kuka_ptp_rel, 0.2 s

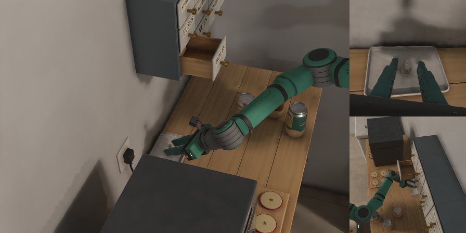R joints 34 76 -100 92 -158 71 86, 861 60 37, 77 -17 -61, -21 -98 1, 40. Camera 389 1100 1260, 29 -67 -69, -94 -34 -6

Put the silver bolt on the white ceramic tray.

PTP_REL {A1 0.97, A2 1.20, A3 0.88, A4 3.96, A5 1.04, A6 2.99, A7 0.17}
GRIP(49.8)
